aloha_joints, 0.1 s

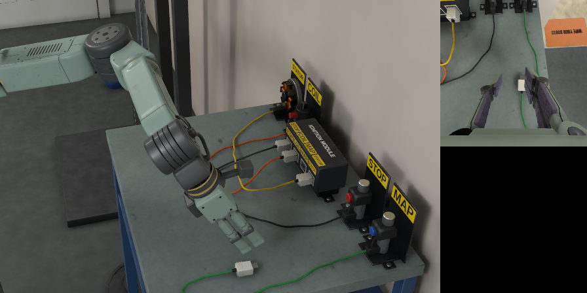R joints 2 105 95 74 105 88 -86, 820 -367 83, 50 9 -86, 18 -98 0, 44. Torso joints 618. Camera 730 -1192 883, 4 80 -59, 100 -5 0
[0.040, 1.829, 1.650, 1.288, 1.838, 1.531, -1.505, 0.37, 0.618]

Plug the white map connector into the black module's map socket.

[0.086, 1.804, 1.671, 1.287, 1.857, 1.525, -1.547, 0.37, 0.618]
